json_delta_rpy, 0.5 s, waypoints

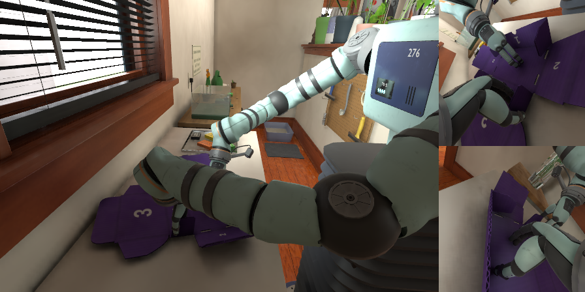R 472 -10 14, 0 0 -100, 27 96 0, 53, tips 12 5 104, 17 71 105, 3 71 105. L 552 112 33, 7 10 -99, 4 99 10, 26, tips 13 -19 104, 18 -59 105, 3 -58 105. Base. Camera 433 537 424, 6 -92 -40, -100 -8 2

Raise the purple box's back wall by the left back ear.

{"right": {"position": {"x": -1.5, "y": -1.8, "z": -13.0}, "rotation": {"roll": 0.0, "pitch": 0.1, "yaw": 0.2}, "thumb": {"thumb_x": 0.0, "thumb_y": 3.0, "thumb_z": 0.9}, "index": {"index_x": 1.0, "index_y": 2.0, "index_z": 1.0}, "middle": {"middle_x": 0.2, "middle_y": 2.0, "middle_z": 1.7}}, "left": {"position": {"x": 1.6, "y": -0.4, "z": -13.0}, "rotation": {"roll": 0.0, "pitch": 0.1, "yaw": 0.0}, "thumb": {"thumb_x": 0.2, "thumb_y": 0.1, "thumb_z": -0.1}, "index": {"index_x": 0.0, "index_y": -0.1, "index_z": 0.0}, "middle": {"middle_x": 0.0, "middle_y": -1.1, "middle_z": 1.0}}, "base": {"forward": -0.2, "left": 0.0, "turn_left": 0.0}}
